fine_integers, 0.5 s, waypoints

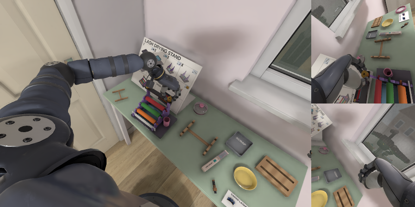R 468 -269 288, 33 8 -94, 91 25 33, 0, tips 17 45 123, 24 54 125, 6 50 125, -10 42 60, -22 40 54. L 537 236 165, -1 2 -100, -48 88 3, 18, tips 16 -31 124, 23 -64 125, 6 -64 125, -10 -41 57, -21 -40 53. Base. Head 33 51. Camera 113 41 703, 52 34 -78, 54 -84 0
46814,-26941,28812,17624,23045,3884,0,1670,4451,12294,2423,5389,12506,569,4958,12543,-972,4182,6012,-2152,4028,5443,53734,23608,16512,7705,-30440,-407,1764,1570,-3112,12392,2313,-6390,12525,582,-6363,12461,-971,-4107,5743,-2131,-3967,5255,0,0,0,5751,8984

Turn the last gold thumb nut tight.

46842,-26947,28800,17627,23049,3886,53,1683,4617,12235,2301,5154,12418,626,4839,12454,-974,4184,6018,-2117,4020,5389,53868,23450,16490,-7835,-30311,-304,262,1618,-3949,12143,2247,-5929,12411,584,-5932,12315,-1070,-4224,5613,-2136,-4090,5136,-7,0,-1,5725,8987
